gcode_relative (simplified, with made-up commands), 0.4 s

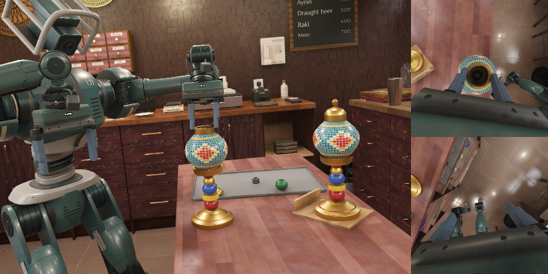R 402 -200 250, 0 0 -100, 0 -100 0, 110. L 505 144 274, 25 -37 -89, -83 -56 0, 53. Base. Camera 1161 -618 430, -64 75 -18, 77 64 -8

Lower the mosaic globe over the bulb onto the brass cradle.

T2 G91 G1 X-0.8 Y1.6 Z3.7 A0.1 B0.2 C0.0 S67.7
